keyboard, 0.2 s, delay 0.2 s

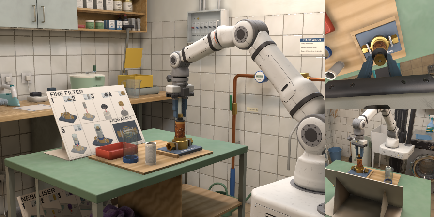R 72 272 1675, 0 100 0, 84 0 55, 32. Camera 441, 0 15 99, 100 0 0

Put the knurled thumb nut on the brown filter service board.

> d1 r1 e25
